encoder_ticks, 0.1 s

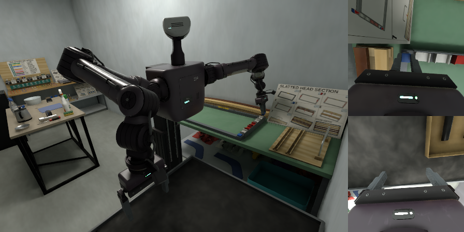R joints -3 123 -7 107 -69 29 111, 387 -475 1042, 0 0 -100, 0 -100 0, 110. L joints 103 43 112 78 69 4 -32, 255 687 872, 24 0 -97, 0 -100 0, 24. Torso joints 734. Base. Camera 708 -633 1441, -69 60 -40, 68 72 -9
2014,3452,1967,3265,1260,2376,3312,110,3224,2542,3321,2936,2831,2092,1680,24,734,0,0,2048

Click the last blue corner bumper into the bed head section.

2014,3452,1967,3265,1260,2376,3312,110,3208,2550,3343,2927,2819,2086,1680,0,734,0,0,2048
